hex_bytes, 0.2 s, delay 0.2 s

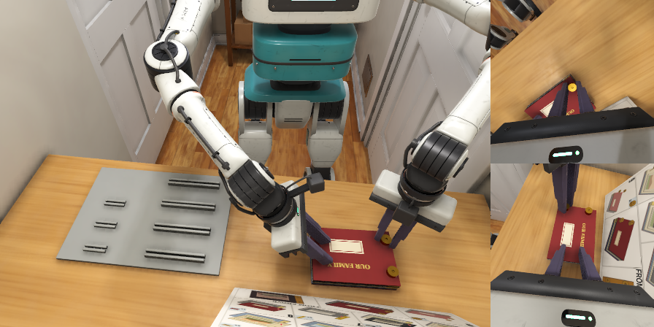R 152 643 316, 58 81 -4, -7 0 -100, 34. L 289 645 342, 0 100 0, 83 0 -56, 21. Base. Camera 686, -1 76 65, 100 2 0

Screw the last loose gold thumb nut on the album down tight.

800800800800800800BCE80B7FE8017FC805D52E7B800800800
